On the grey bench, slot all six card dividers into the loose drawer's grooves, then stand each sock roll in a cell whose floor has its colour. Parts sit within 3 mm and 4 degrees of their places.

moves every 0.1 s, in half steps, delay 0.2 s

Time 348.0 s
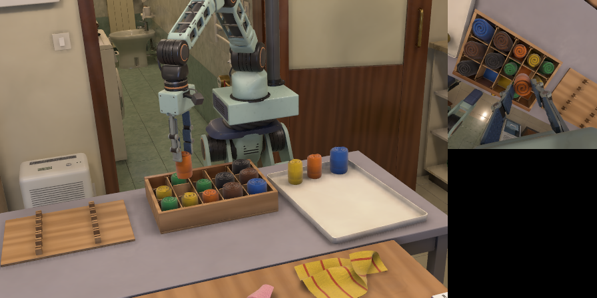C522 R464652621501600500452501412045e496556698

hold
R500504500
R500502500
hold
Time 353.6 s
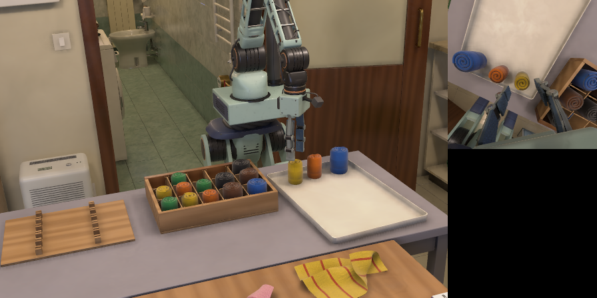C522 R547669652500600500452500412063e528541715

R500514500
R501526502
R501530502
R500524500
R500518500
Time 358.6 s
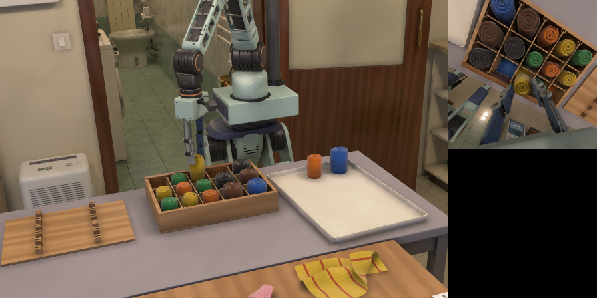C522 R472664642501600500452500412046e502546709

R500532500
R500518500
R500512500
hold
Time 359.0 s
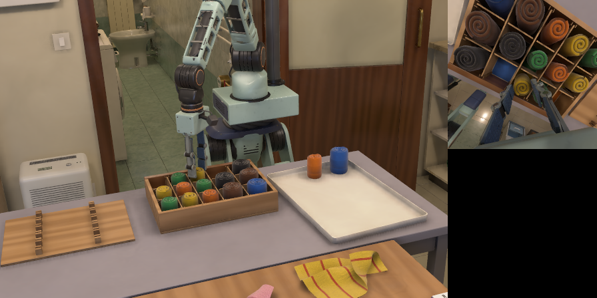C522 R472675642501600500452500412046e502550703

R500506500
hold
R500508500
hold
hold
R499500498
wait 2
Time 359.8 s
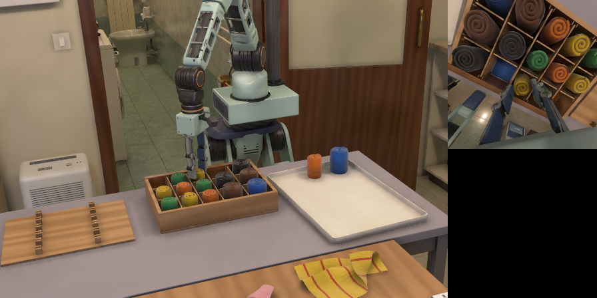C522 R472676642500600500452500412046e501550703

hold
R501502502500500500511
hold
R500500500
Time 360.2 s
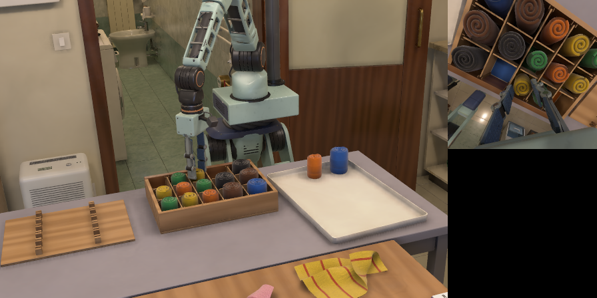C522 R472676642501600500452500412046e501550703

hold
hold
R500492500
R501482502500500500506
R509466503
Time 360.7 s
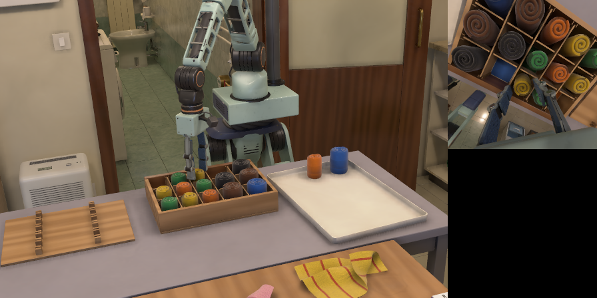C522 R472676642501600500452500412057e501550703

R519452504
R547456510
R576472515
R597486518
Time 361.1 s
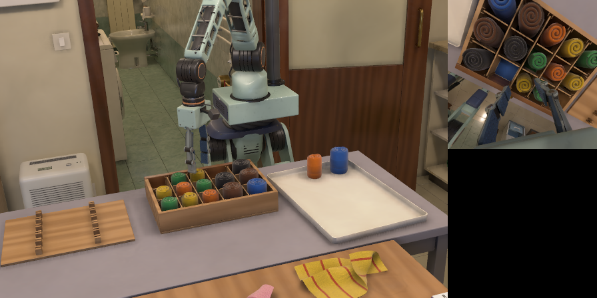C522 R474669643500600500452500412063e503547707

R603496519
R601500520
R604500521
R605500523
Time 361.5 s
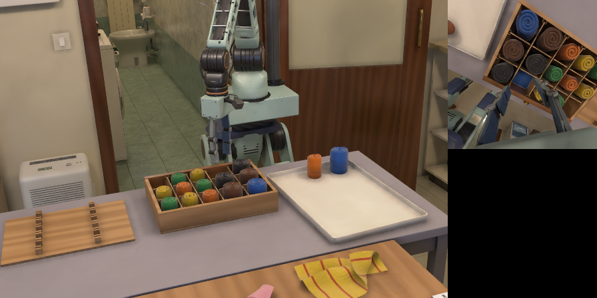C522 R493665647500600499452499412063e512542714

R604500521
R604500521
R604500521
R602500522
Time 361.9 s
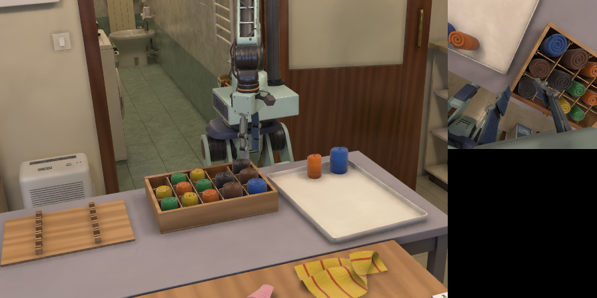C522 R516665651500600500452500412063e519539718

R601500520
R604500521
R604500521502500499500
R596502519
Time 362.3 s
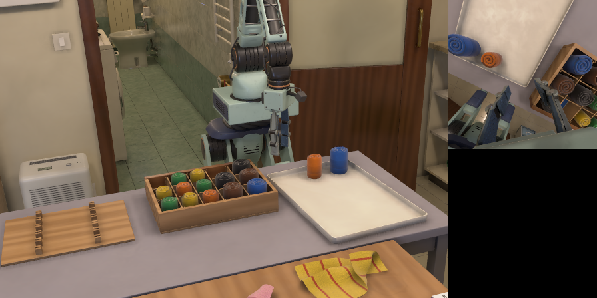C522 R535665655500600500452500412063e526538721

R577508517
R555512512
R532514505
R514512503
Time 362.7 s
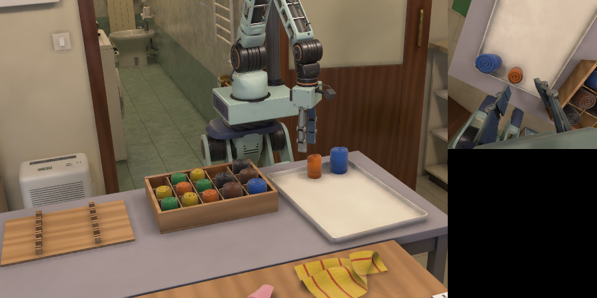C522 R558666660500600500452500412063e532539721

R503510501
R500508500
hold
R500502500
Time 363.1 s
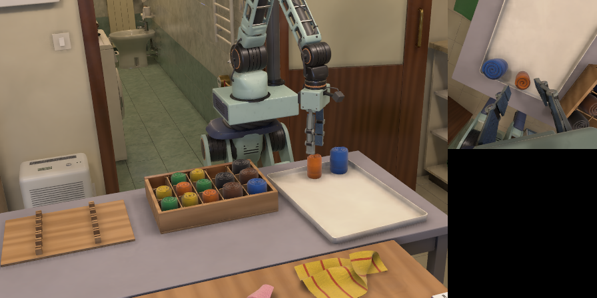C522 R563668661500600500452500412063e535540719

hold
hold
R499512498
R499522498
R500524500
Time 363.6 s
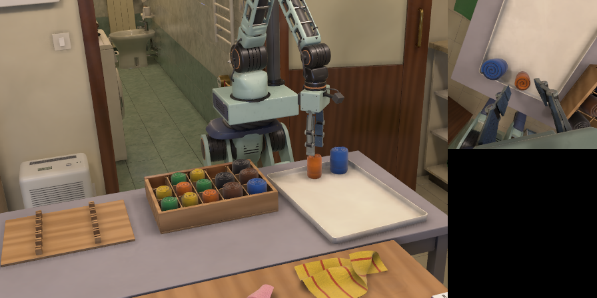C522 R563669661500600500452500412063e535541719

R498520501
R500516500
R500512500
hold
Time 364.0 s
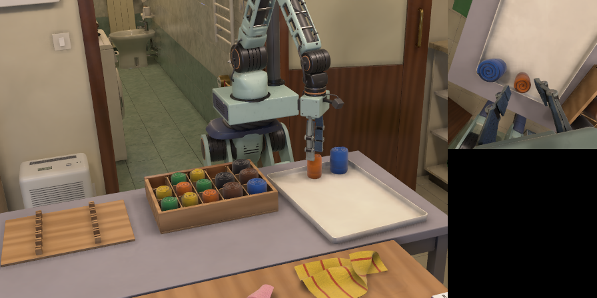C522 R563674661500600500452500412063e536542716

R500502500
R500502500500500500478
hold
hold
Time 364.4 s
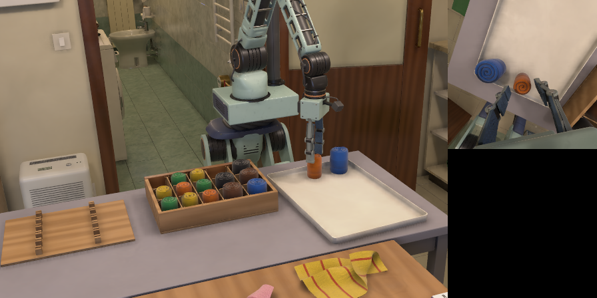C522 R563675661500600500452500412063e536543715

hold
hold
hold
R500498500
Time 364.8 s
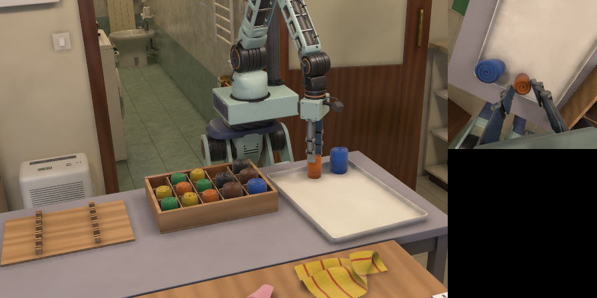C522 R563675661500600500452500412046e536543715

R500484500
R500466500
R500440500
R499418498
R486412497
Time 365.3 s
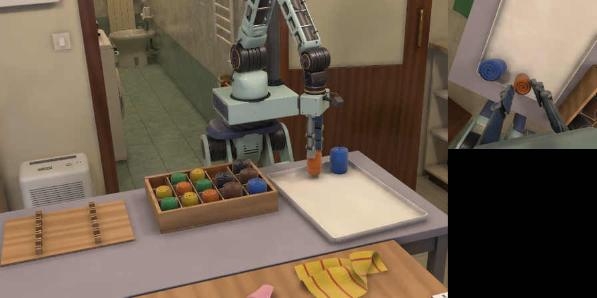C522 R563672661500600500452500412046e535541717

R470418493
R441444486
R416468480
R399486477
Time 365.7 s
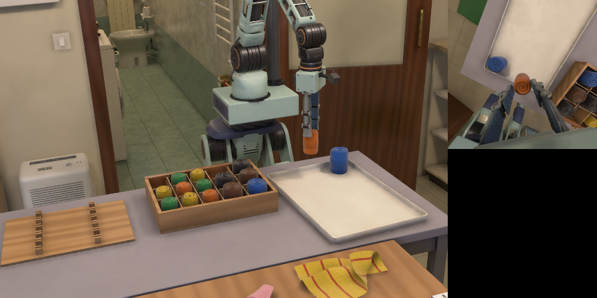C522 R559654660500600500452500412046e530536727

R397498476
R394502476
R394500476
R394500476
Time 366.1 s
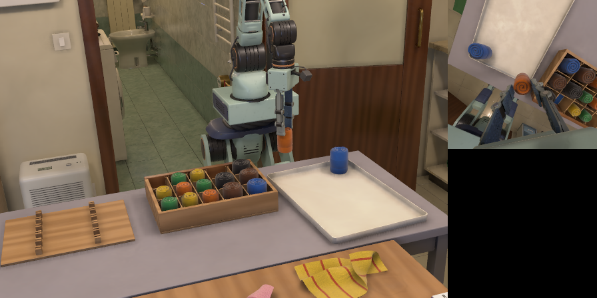C522 R536650655501600501452501412046e524535729

R394500476
R391500475
R391500475
R391502475
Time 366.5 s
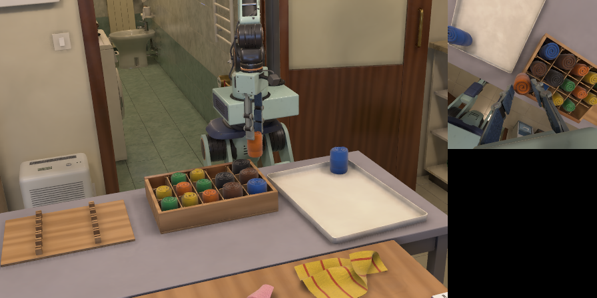C522 R513650650501600501452501412046e519536725

R391500475498500501500
R391500475
R392500477e472520464
R395500477
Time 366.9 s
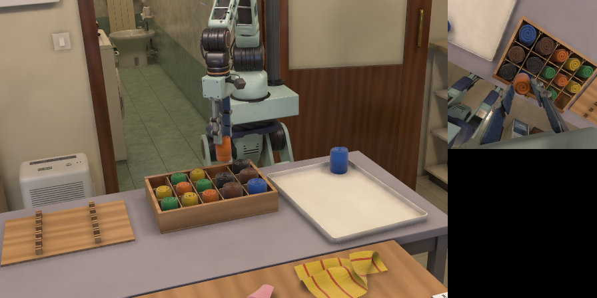C522 R489650644501600500452501412046e513539719

R394500476
R391502475
R397502476
R407502477
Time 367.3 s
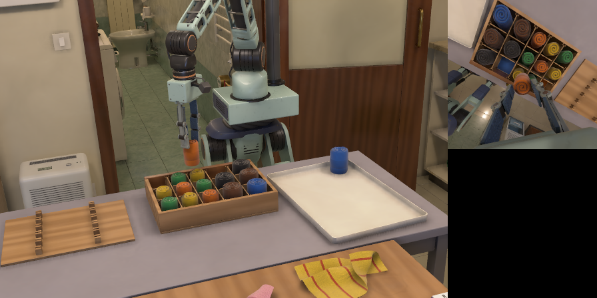C522 R469650640501600500452501412046e505544710

R417506482
R442510488
R467514493
R488512496
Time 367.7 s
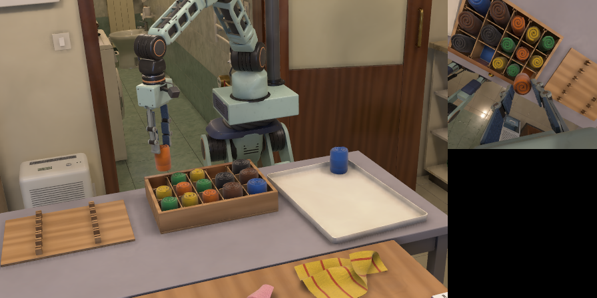C522 R446651635501600500452501412046e494552703

R496510498
R500506500
R501504502
R500502500
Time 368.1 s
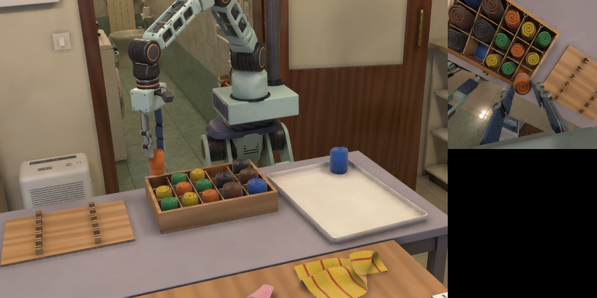C522 R444653634501600500452500412046e492555701

hold
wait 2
R503512501
R503530501
R502550499
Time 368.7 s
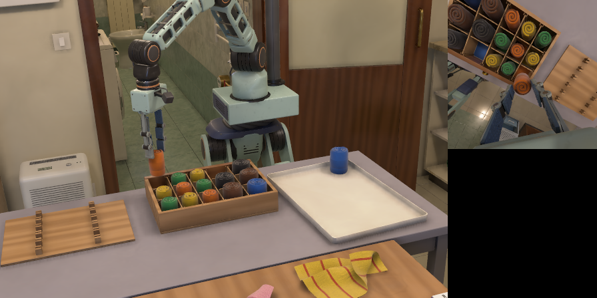C522 R444654634501600500452500412046e492555701

R500564500
R500566500
R500558500
R501544502
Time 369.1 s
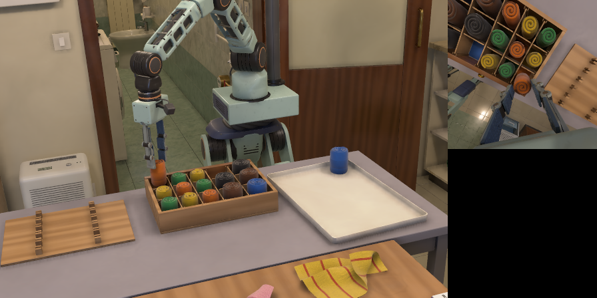C522 R444664634501600500452501412046e491558698

R500528500
R500516500
R500510500
R500506500
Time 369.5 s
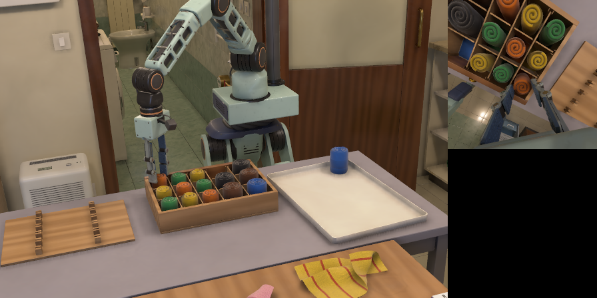C522 R444674634501600500452500412046e489561695

R500504500
hold
hold
R500500500
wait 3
R500500500500500500511
hold
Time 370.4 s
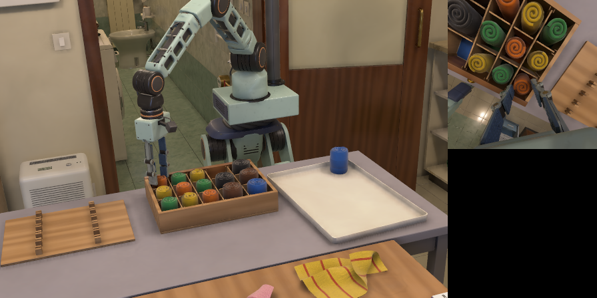C522 R444675634501600500452500412046e489562695

hold
hold
R500496500
R500484500
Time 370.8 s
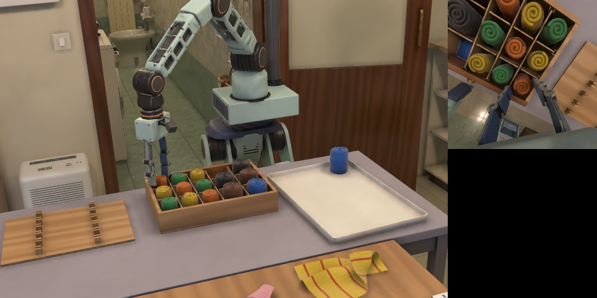C522 R444675634501600500452500412057e489562695

R503470501500500500517
R517458504
R540458510
R570468517
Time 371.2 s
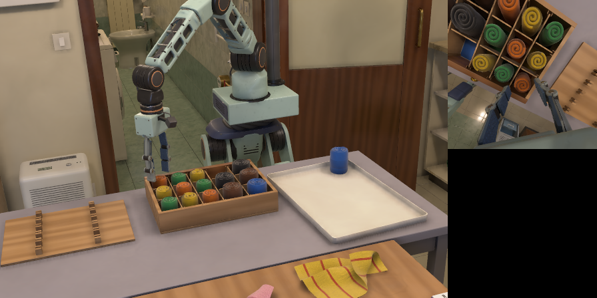C522 R445670634501600500452500412068e489560696

R591482522
R602494525
R603498526
R604500525
